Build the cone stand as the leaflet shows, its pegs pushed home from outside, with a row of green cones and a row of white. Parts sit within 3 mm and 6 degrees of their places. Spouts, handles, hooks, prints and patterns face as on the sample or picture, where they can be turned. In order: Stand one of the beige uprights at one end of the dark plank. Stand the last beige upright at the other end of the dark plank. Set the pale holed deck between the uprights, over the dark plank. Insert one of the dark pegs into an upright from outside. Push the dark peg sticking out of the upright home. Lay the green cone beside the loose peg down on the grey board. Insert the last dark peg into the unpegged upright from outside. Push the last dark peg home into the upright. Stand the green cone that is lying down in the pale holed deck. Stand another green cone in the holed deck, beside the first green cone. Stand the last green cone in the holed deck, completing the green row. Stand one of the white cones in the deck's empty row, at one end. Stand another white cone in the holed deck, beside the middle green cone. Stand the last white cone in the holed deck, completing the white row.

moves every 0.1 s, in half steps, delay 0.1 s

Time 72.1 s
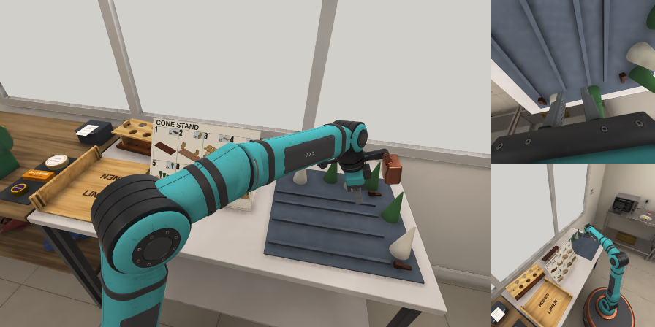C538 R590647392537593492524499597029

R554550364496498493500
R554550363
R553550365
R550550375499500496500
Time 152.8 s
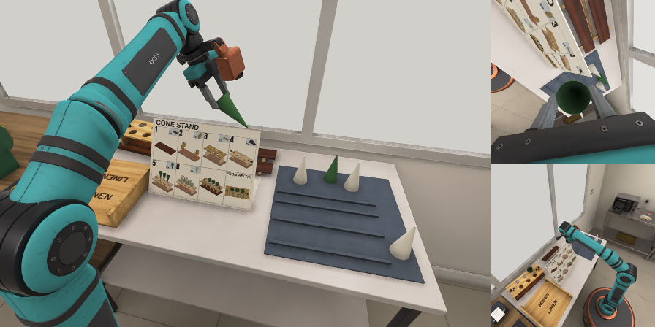C538 R479580434539592504548476584055

R385484611517512527500
R384494611516512528500
R384502611516512528500
R385508610514512527500
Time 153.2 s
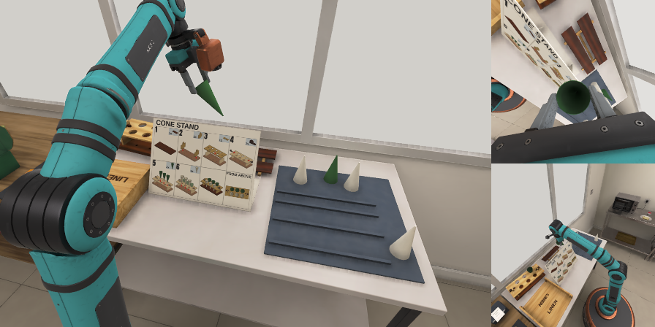C538 R460577453525596510558477578055

R384514611515512526500
R385520612514514527500
R386526610513514528500
R388534609512514529500
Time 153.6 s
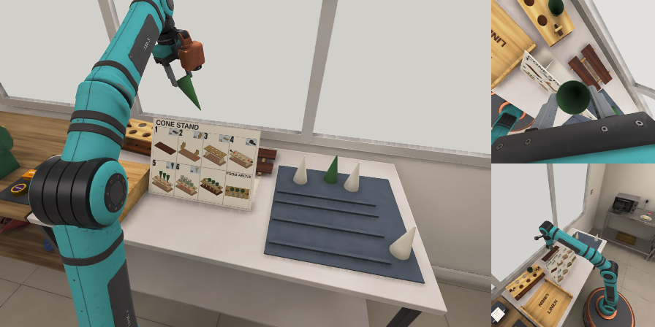C538 R442579470513598516566480573055

R390542608513512529500
R391552606514512528500
R395560604513512530500
R401572599511512529500
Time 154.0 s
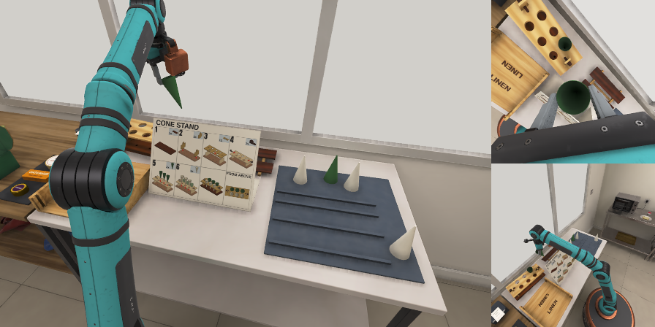C538 R425585486500598522573485567055

R405582595511512529500
R409592591510512528500
R413598587509512526500
R414602582508510522500
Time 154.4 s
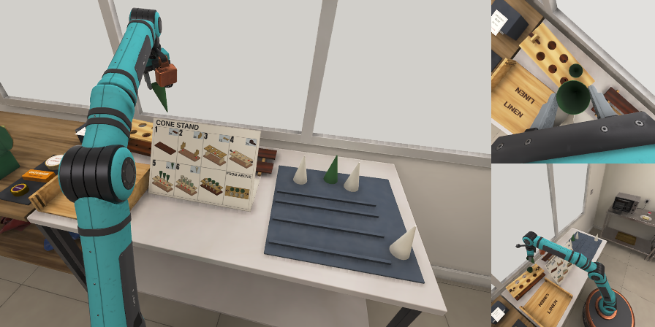C538 R412596499488596527578492562055

R419602579506508518500
R427600572505506514500
R437590563
R455572544
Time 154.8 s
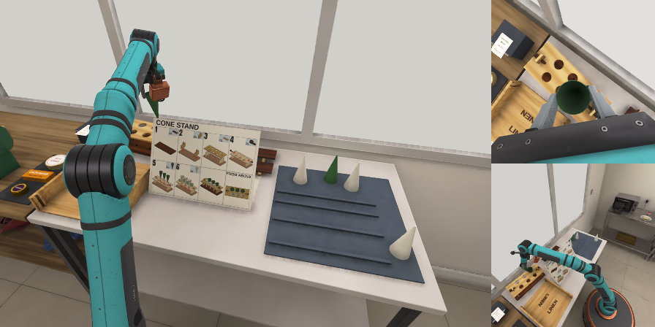C538 R397613513479593531581499558055

R474552525
R490530510
R497514500502500501500
hold
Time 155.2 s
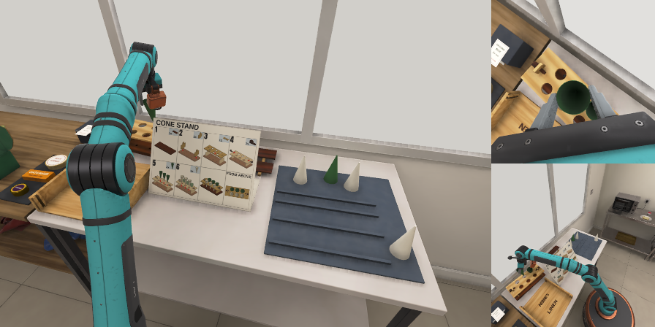C538 R393621518478592531582500558055

R501500498
hold
hold
hold
hold
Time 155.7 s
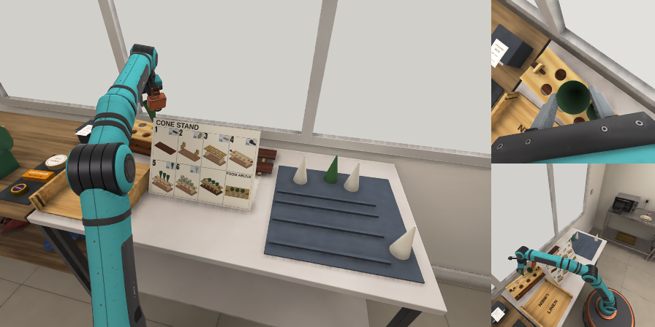C538 R393622518478592532581500558055

R504496498
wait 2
R502508497
R502524497
R504550498
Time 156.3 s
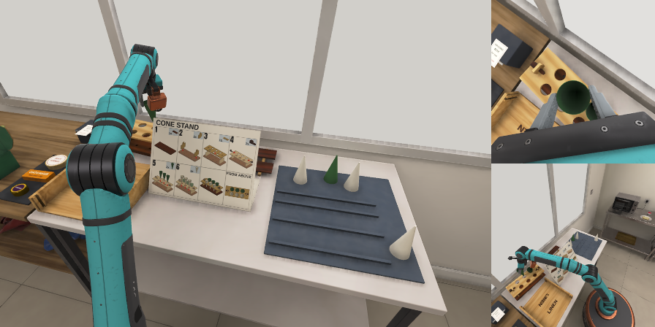C538 R393623518478592532581500558055

R504570498500500503500
R504584498
R502586497
R502574497
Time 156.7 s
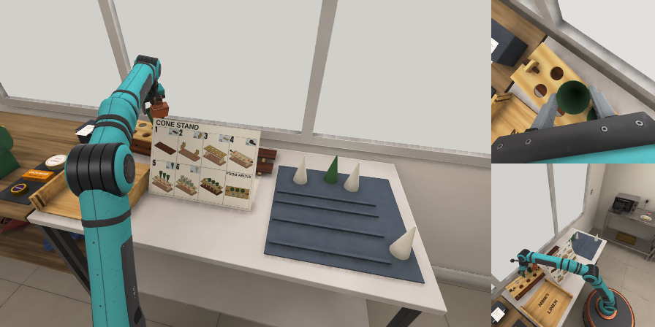C538 R393635518477592532581500558055

R501558496
R502542497
R502530497
hold
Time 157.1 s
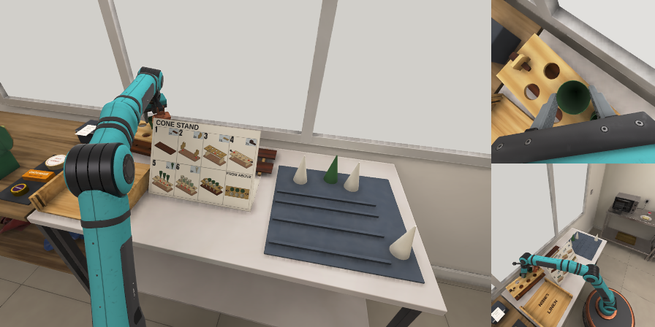C538 R393643518477592532581501558055

R501508498500500500510
R501500498500500500509
hold
hold
hold
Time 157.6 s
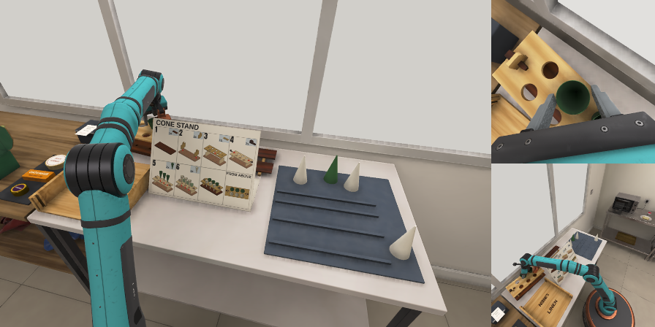C538 R393645518477592532581501558064

hold
R502482497
R505466496
R529444491501498498500
R556428484504496498500
R591420477506492495500
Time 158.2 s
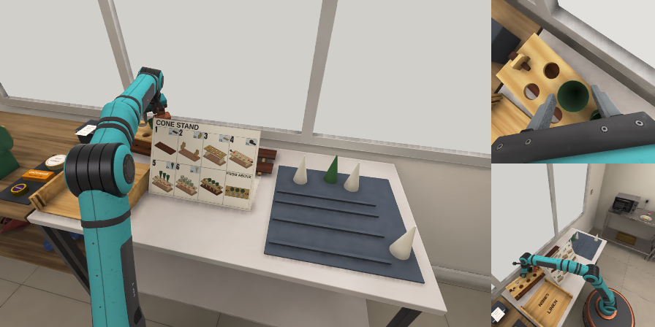C538 R395640518477592532581500558064

R613418472512488491475
R627422471516480485500
R633426470520474480500
R634428470522470477500
